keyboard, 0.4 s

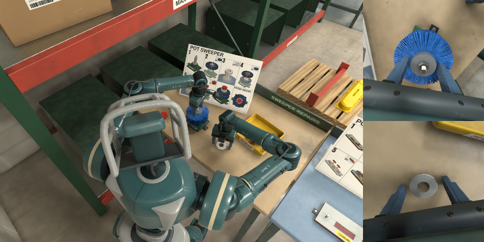R 190 1049 690, -1 100 -1, 91 1 -41, 74. L 70 956 846, -1 100 0, -50 0 -86, 58. Base. Camera 1064, -1 78 63, 100 2 0

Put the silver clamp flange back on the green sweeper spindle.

R> x34
